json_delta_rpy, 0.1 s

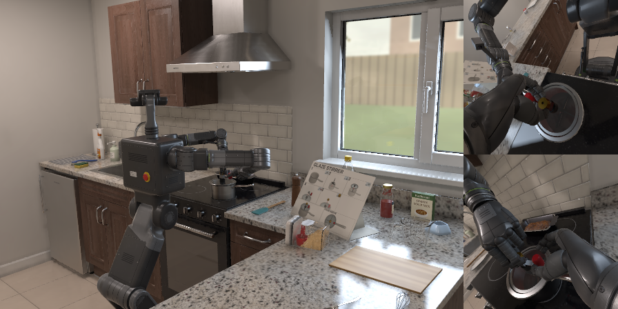R 514 -46 151, -6 88 -47, 100 7 0, 34, tips 16 23 125, 24 72 126, 7 72 125, -10 40 66, -21 39 60. L 505 17 163, 0 1 -100, 63 78 1, 24, tips 14 -27 124, 24 -67 125, 7 -66 126, -10 -42 56, -22 -42 51. Base. Camera -1311 -1638 744, 74 64 -19, 65 -76 -3

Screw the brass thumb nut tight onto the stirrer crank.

{"right": {"position": {"x": 0.1, "y": 0.4, "z": 0.0}, "grip": 0.36}, "left": {"position": {"x": -0.5, "y": 0.4, "z": -0.3}, "rotation": {"roll": -0.3, "pitch": -0.3, "yaw": 11.1}, "grip": 0.27}}
